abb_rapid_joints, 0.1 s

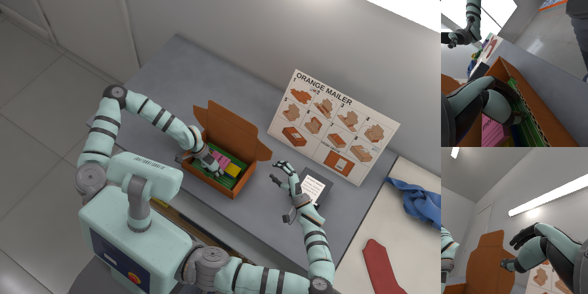R joints 71 95 -80 111 37 60 54, 497 -217 1029, 10 96 -26, 59 15 79, 30, tips 13 18 105, 18 61 105, 4 61 105. L joints 104 53 -96 115 101 -36 2, 438 3 848, 5 0 -100, -4 100 0, 26, tips 12 -20 104, 17 -57 105, 3 -61 105. Torso joints 166. Base. Camera -121 -403 2300, 40 27 -87, 57 -82 1
T_ROB_R: MoveAbsJ [71.0,94.5,-79.7,110.8,37.1,59.7,53.6], vmax, fine, tool0;
T_ROB_R: g_MoveTo 30.2;
T_ROB_R: Set_thumb [12.9,17.9,104.8];
T_ROB_R: Set_index [17.6,60.5,105.3];
T_ROB_R: Set_middle [3.6,60.8,104.9];
T_ROB_L: MoveAbsJ [103.6,52.7,-96.0,114.6,101.5,-35.6,1.5], vmax, fine, tool0;
T_ROB_L: g_MoveTo 26.3;
T_ROB_L: Set_thumb [12.3,-20.0,103.9];
T_ROB_L: Set_index [17.3,-57.1,104.7];
T_ROB_L: Set_middle [3.0,-60.5,105.2];
Set_torso [166.1];
Set_base [0.0,0.0,0.0];

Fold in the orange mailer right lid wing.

T_ROB_R: MoveAbsJ [71.3,94.3,-79.7,110.4,37.0,59.6,54.0], vmax, fine, tool0;
T_ROB_R: g_MoveTo 29.9;
T_ROB_R: Set_thumb [13.0,18.0,104.8];
T_ROB_R: Set_index [17.5,60.1,105.4];
T_ROB_R: Set_middle [3.6,60.4,105.4];
T_ROB_L: MoveAbsJ [102.4,52.1,-96.5,113.9,100.4,-35.0,1.0], vmax, fine, tool0;
T_ROB_L: g_MoveTo 32.6;
T_ROB_L: Set_thumb [12.5,-16.2,105.0];
T_ROB_L: Set_index [17.8,-62.6,105.7];
T_ROB_L: Set_middle [2.9,-60.6,105.3];
Set_torso [165.0];
